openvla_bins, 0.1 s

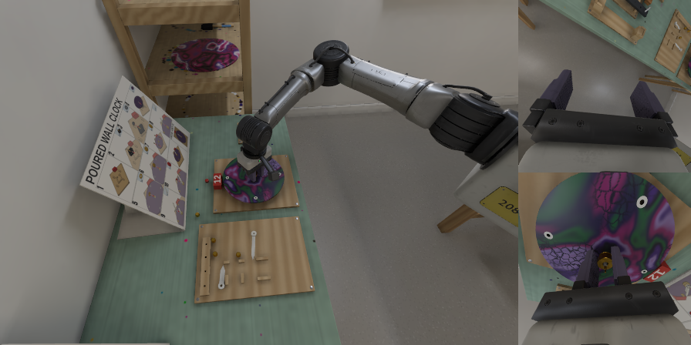R -14 2 777, -1 62 78, -74 53 -43, 23. L 402 382 191, -59 48 65, -31 -88 37, 94. Base. Camera 659, 1 -62 -79

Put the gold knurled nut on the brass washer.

127 128 128 128 154 161 0 128 128 128 128 128 128 255 128 128 128
